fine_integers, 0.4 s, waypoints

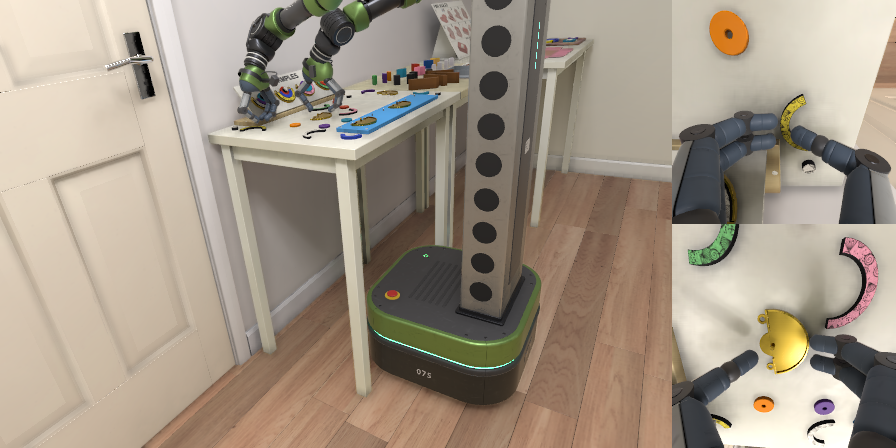R 385 92 819, 0 0 -100, -97 -23 0, 51, tips 0 -35 132, 12 33 133, -12 34 133. L 487 247 818, 0 0 -100, 11 99 0, 13, tips 0 15 129, 12 -15 131, -12 -15 131. Base. Camera -400 1168 1087, 53 -73 -44, -83 -55 -9
38526,9205,81911,-24624,19469,-16,5111,0,-3462,13168,1151,3331,13295,-1151,3385,13292,48704,24657,81807,1719,31362,-20,1295,0,1528,12914,1151,-1467,13071,-1152,-1488,13077,0,0,0

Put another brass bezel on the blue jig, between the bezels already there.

38683,9146,80589,-24687,19519,51,5109,0,-3425,13127,1152,3341,13285,-1152,3395,13283,48687,24628,80724,2614,31352,-39,1342,0,1559,12928,1151,-1439,13076,-1152,-1453,13083,-14,-6,-1
